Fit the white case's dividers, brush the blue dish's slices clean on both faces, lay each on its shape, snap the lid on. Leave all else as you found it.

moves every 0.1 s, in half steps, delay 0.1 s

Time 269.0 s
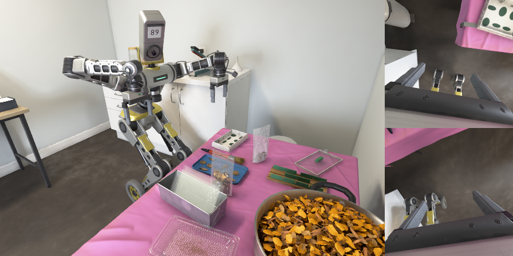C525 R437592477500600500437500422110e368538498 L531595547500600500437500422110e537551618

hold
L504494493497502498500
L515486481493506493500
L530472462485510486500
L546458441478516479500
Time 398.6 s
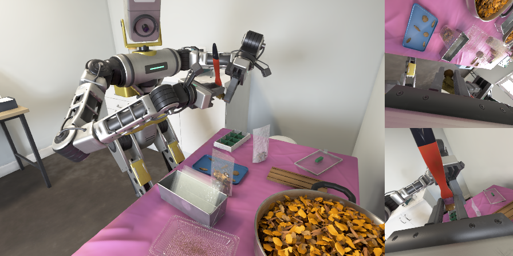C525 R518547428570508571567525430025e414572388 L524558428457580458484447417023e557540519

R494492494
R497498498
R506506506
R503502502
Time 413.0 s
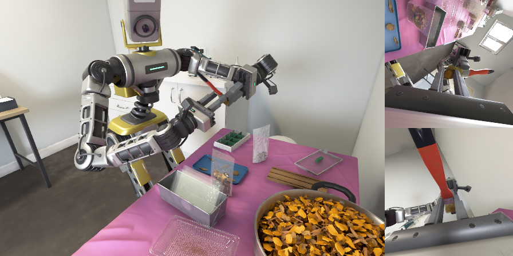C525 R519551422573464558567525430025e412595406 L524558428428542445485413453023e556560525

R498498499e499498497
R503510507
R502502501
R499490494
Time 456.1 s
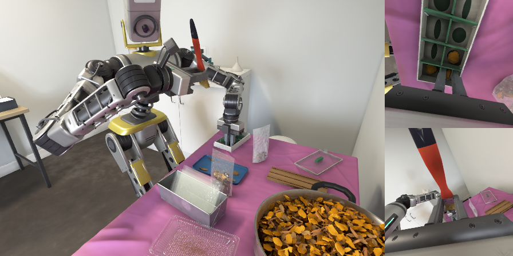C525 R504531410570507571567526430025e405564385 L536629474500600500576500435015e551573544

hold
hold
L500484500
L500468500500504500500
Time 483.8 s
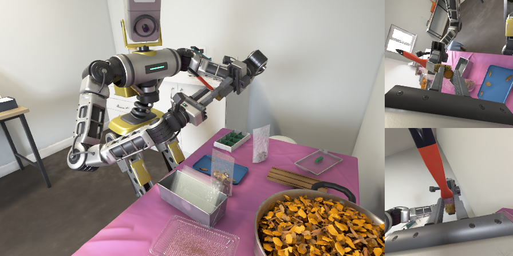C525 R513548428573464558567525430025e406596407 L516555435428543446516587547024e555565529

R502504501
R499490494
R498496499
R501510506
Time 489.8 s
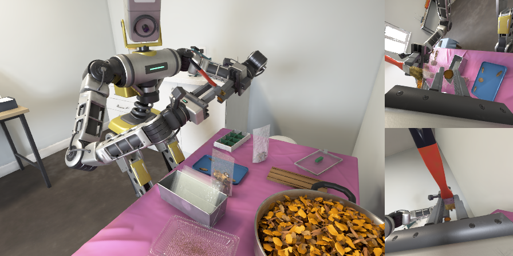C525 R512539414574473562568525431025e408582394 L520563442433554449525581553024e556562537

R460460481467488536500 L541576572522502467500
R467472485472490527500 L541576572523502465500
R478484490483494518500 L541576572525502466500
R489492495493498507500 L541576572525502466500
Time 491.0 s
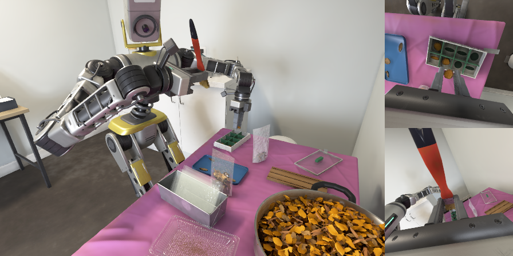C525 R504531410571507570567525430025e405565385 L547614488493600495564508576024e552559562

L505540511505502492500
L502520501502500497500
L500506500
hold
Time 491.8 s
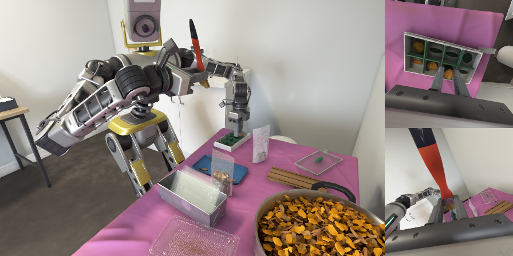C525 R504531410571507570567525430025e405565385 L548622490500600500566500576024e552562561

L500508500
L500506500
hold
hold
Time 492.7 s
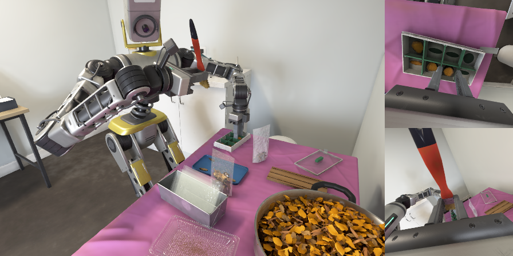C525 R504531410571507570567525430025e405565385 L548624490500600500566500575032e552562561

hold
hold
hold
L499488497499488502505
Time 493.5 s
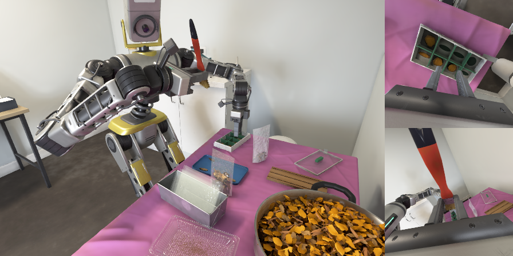C525 R504531410571507570567525430025e405565385 L546617485498600499532501595037e553563557

L477480451501406506500
L475484450502406504500
L475488447503408502500e503516445
L475492447503408502500
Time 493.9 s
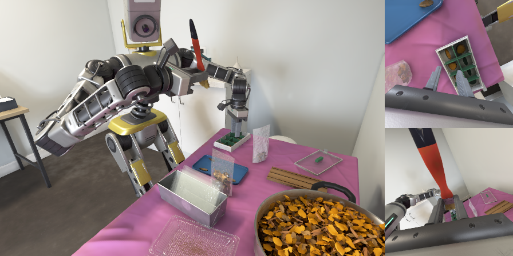C525 R504531410571507570567525430025e405565385 L541614474496600499463500593037e553567546

L475494447502406504500
L475494447504406505500
L475496447505408503500
L476496446506408502500e493504441
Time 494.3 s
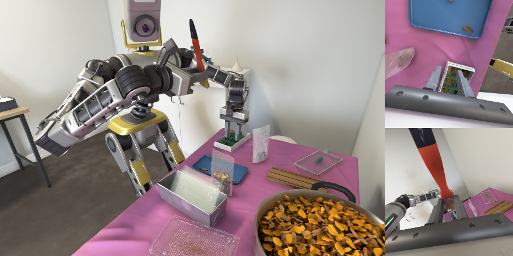C525 R504531410571507570567525430025e405565385 L535612462495600498411496546037e551572533

L475498447506406502500e493498441
L475500447504406501500e492496442
L475502447504408501500e490496443
L476502446504408501500e482502443
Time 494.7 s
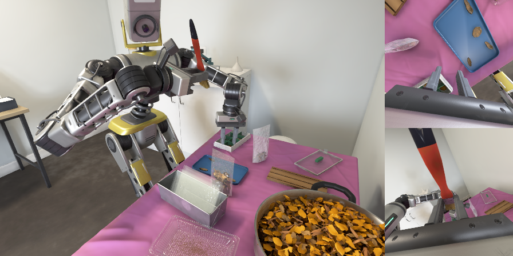C525 R504531410571507570567525430025e405565385 L530612450495600499403495477037e550571520

L476504446504406501500e477508444
L475506447506406499500e480498446
L475508447504408498500e477498447
L476510449504408498500e469508449
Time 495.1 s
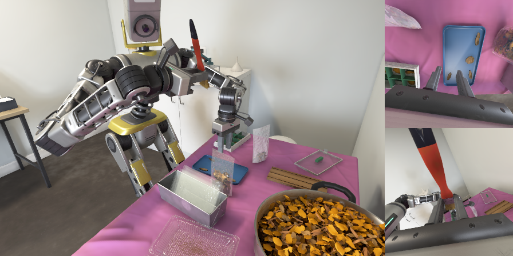C525 R504531410571507570567525430025e405565385 L524613438497600500441498419037e545572507

L475516450504408498500
L479522452502408497500
L481528459501414496500
L489530473501436496500
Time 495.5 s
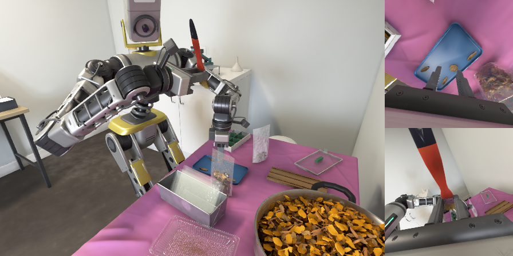C525 R504531410571507570567525430025e405565385 L519618428499600501505501400037e536576497

L496526488499462497500
L499516497498484499500
hold
L500500500500500500500
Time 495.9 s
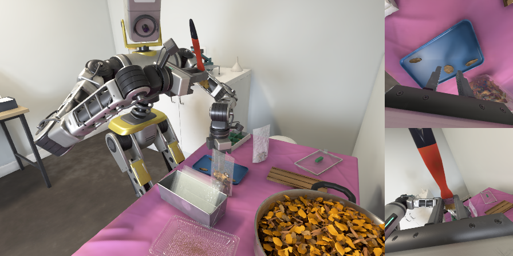C525 R504531410571507570567525430025e405565385 L519622427500600500523500403037e534578496

hold
L500502500
L499510502
L499520502
L499524502
L497526501
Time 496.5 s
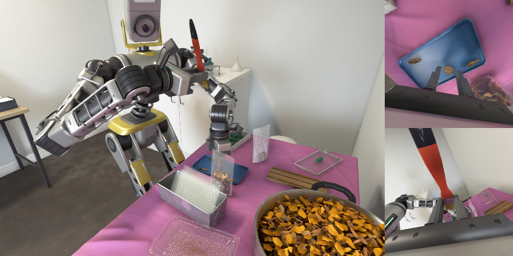C525 R504531410571507570567525430025e405565385 L519625427500600500523500403037e533579497

L500524500
L500520500
hold
L500506500
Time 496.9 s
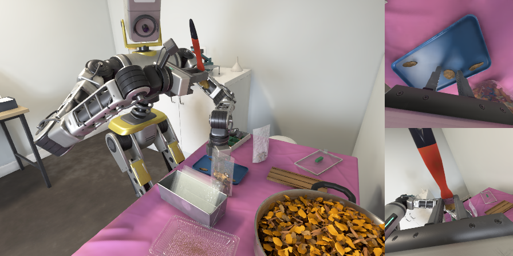C525 R504531410571507570567525430025e405565385 L518629427500600500523500403036e532581497

hold
hold
L500504500
L500502500
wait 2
L500500500500500500485
hold
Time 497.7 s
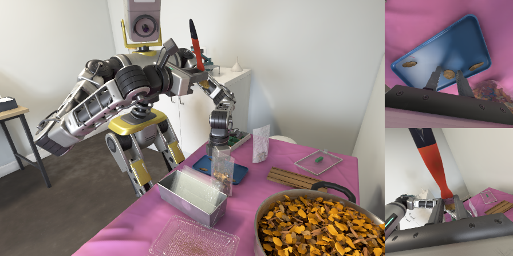C525 R504531410571507570567525430025e405565385 L518629427500600500523500403027e532581497

hold
hold
hold
hold
L499486502
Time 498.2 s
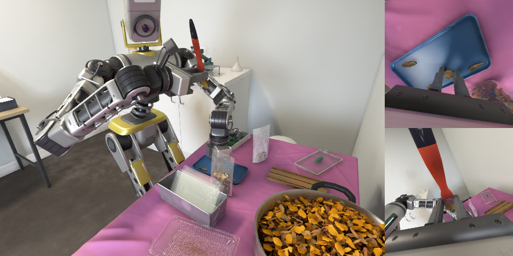C525 R504531410571507570567525430025e405565385 L518629427500600500523500403023e532581497

L500470500e511486498
L501452498498502503500e516480501
L501438498493508507500e518480505
L502420501487516513500e525480514
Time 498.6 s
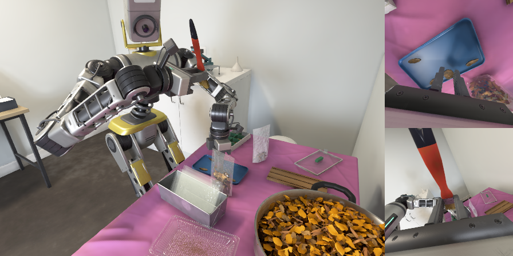C525 R504531410571507570567525430025e405565385 L518619427497600498520498402023e535577498

L504406501481520518500e530478520
L507400500476522518500
R502500501 L509398501475524517500e537466524
R506502509 L509398504475524517500e540458526
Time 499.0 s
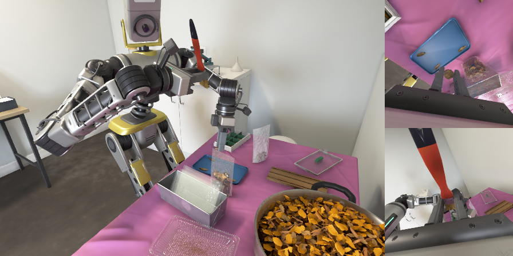C525 R504531410571507570567525430025e405565385 L520597427483597482504483402023e542571502

R514506519 L509398504475524517500e531464523
R526512534 L511398502473524516500
R535518545 L512398503473522516500
R539524550 L511402505471520515500
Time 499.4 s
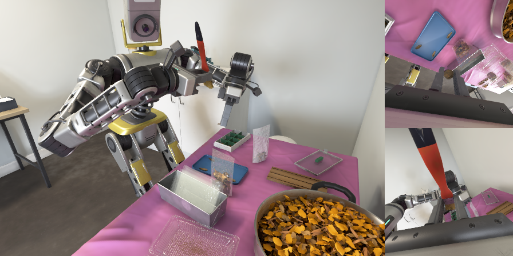C525 R509534417570507571567525430025e409567385 L522575428467589467490462408023e548564506

R535526549 L511408505473518511500
R525522535 L508432503480514508500
R513516520e507502500 L504458501487508506500
R506510509 L503480499493504503500
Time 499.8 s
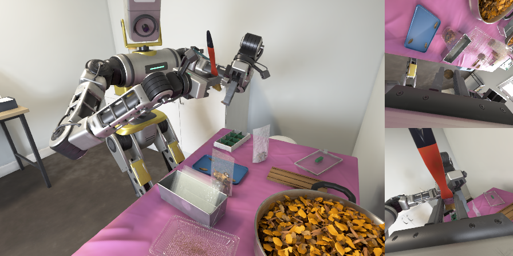C525 R515539425571507571567525430025e413569386 L524559429457580458484447416023e550561507

hold
hold
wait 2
R513516516
R524530530
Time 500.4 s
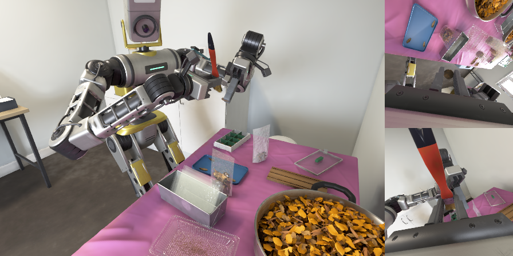C525 R516539426571507570567525430025e413570387 L524558429457579457484447417023e550561507

R518528519
R507522500
R500522493
R496520495
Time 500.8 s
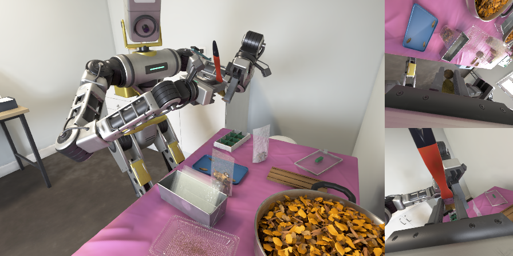C525 R519545429571507571567525430025e415573388 L524558429457579458484447417023e550561507

R493506493
R492494490
R499498497
R506506506
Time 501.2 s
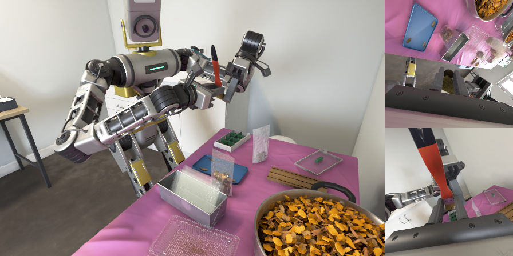C525 R518547427571507570567525430025e413573388 L524558429457579457484447417023e550561507

R501502503
R494494494
R497498498
R506506506
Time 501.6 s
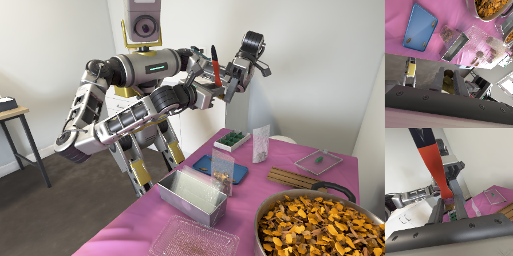C525 R517546427571507570567525430025e413573388 L524558429457579457484447417023e550561507

R503502502
R496494492
R497498498
R504506508
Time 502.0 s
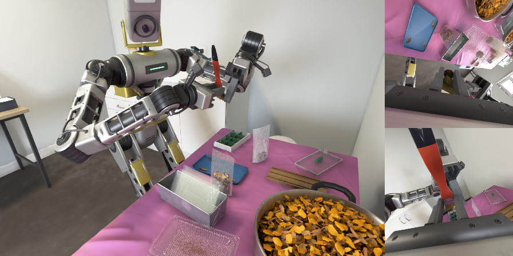C525 R517546427571507570567525430025e413573388 L524558429457579457484447417023e550561507

R502502504
R496494492
R498498496
R504506508
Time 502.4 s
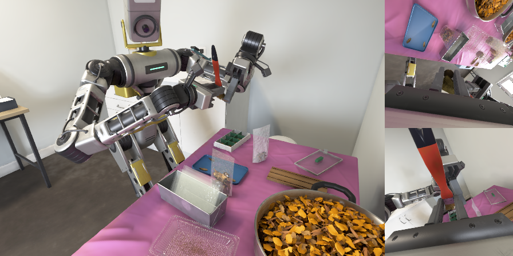C525 R517546427571507570567525430025e413573388 L524558429457579457484447417023e550561507

R502502504e499494497
R496494492
R498498496
R504506508
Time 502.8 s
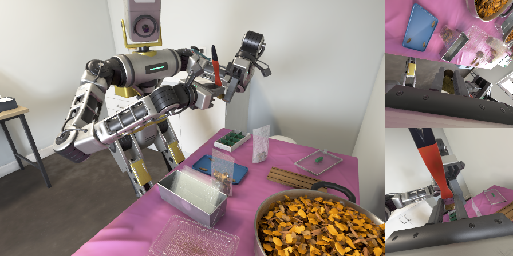C525 R517547427571507570567525430025e413573388 L524558429457579457484447417023e550561507

R502502504
R496492492
R498498496
R506506506
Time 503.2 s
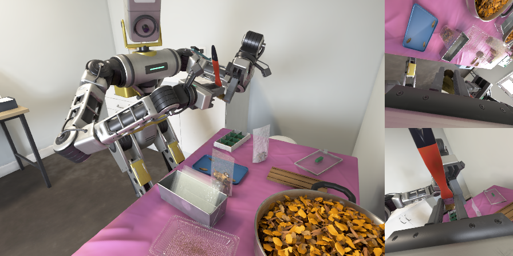C525 R517546427571507570567525430025e413573388 L524558429457579457484447417023e550561507

R502502504
R494494494
R497498498
R506506506
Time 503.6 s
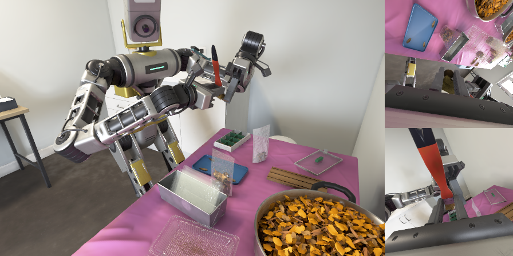C525 R517546427571507570567525430025e413573388 L524558429457579457484447417023e550561507

R503502502
R496494492
R497498498
R504506508
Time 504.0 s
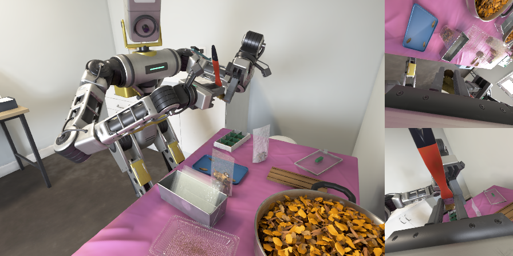C525 R517546427571507570567525430025e413573388 L524558429457579457484447417023e550561507

R502502501
R496494492
R498498499
R504506508
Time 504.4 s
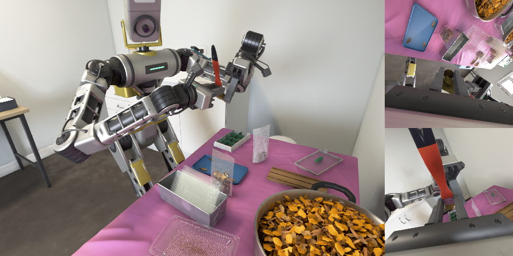C525 R517546427571507570567525430025e413573388 L524558429457579457484447417023e550561507

R502502501
R496494492
R498498499
R504506508
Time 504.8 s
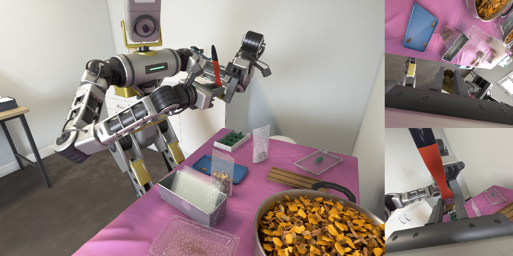C525 R517546427571507570567525430025e413573388 L524558429457579457484447417023e550561507

R502502501
R496494492
R498498499
R504506508
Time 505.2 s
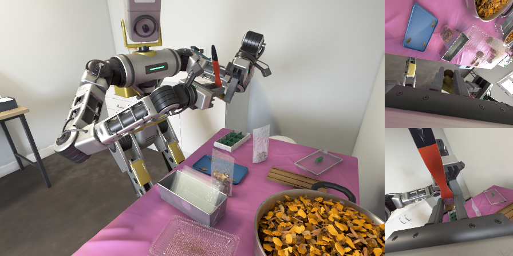C525 R518546427571507570567525430025e413573388 L524558429457579457484447417023e550561507

R502502501
R496494492
R498498499
R504506508
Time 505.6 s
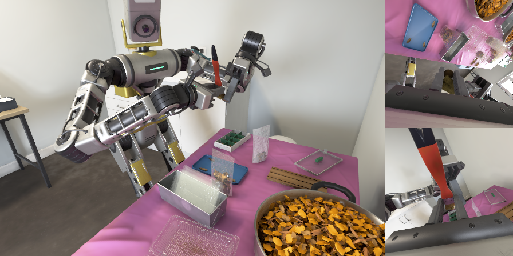C525 R518546427571507570567525430025e413573388 L524558429457579457484447417023e550561507

R502502501
R496494492
R498498499
R504506508
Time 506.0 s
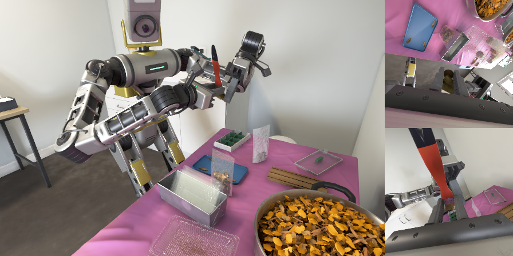C525 R518546427571507570567525430025e413573388 L524558429457579457484447417023e550561507

R502502501e498492496
R496494492e493490496
R498498496
R504508508
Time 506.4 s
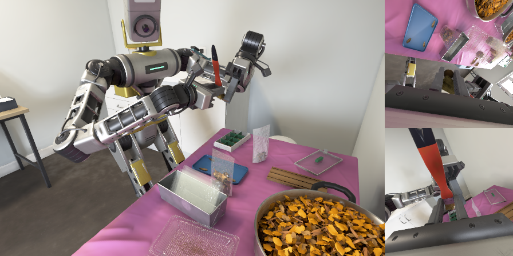C525 R517546427571507570567525430025e413573388 L524558429457579457484447417023e550561507

R502502504
R496492492
R498498496
R504506508
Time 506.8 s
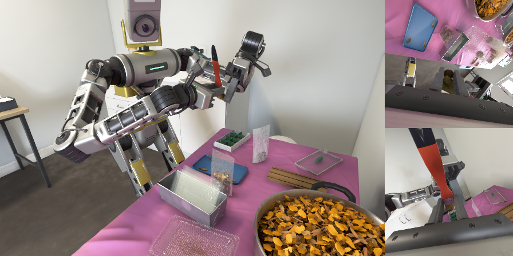C525 R517546427571507570567525430025e413573388 L524558429457579457484447417023e550561507

R502502504
R496494492
R498498496
R504506508
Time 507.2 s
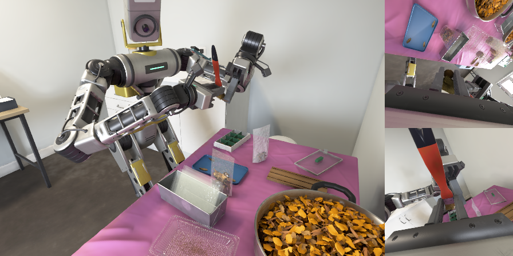C525 R517546427571507570567525430025e413573388 L524558429457579457484447417023e550561507

R502502504
R496494492
R498498496
R504506508
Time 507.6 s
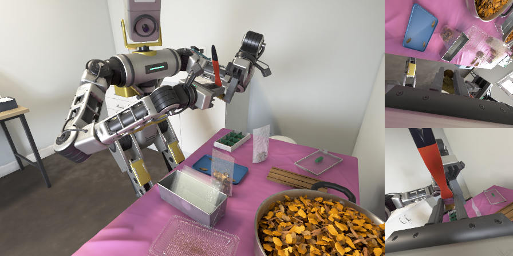C525 R517546427571507570567525430025e413573388 L524558429457579457484447417023e550561507

R501502503
R496494492
R499498497
R504506508
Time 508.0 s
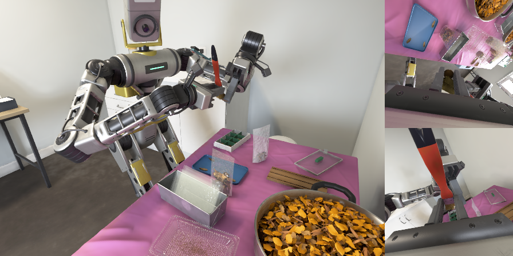C525 R517546427571507570567525430025e413573388 L524558429457579457484447417023e550561507

hold
R499498497
R496496495
hold
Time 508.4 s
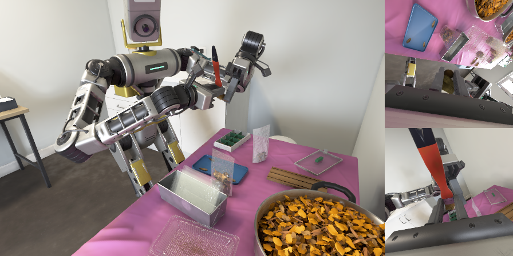C525 R518547428571507570567525430025e413573388 L524558429457579457484447417023e550561507

R500500500
hold
hold
R502504504
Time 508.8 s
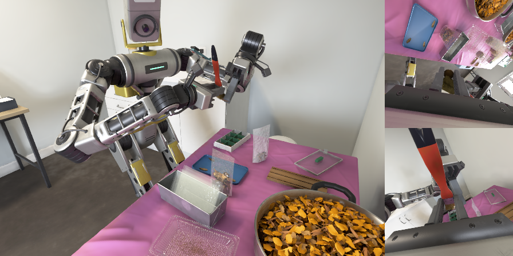C525 R518547428571507571567525430025e413573388 L524558429457579457484447417023e550561507

R504504505
R498498499
R494492491
R498498496
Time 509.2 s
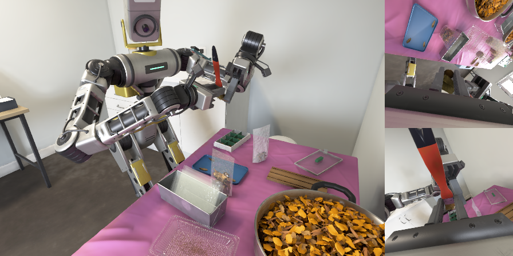C525 R518547428571507570567525430025e413573388 L524558429457579457484447417023e550561507

R506506506
R502502504
R494494494
R497498498
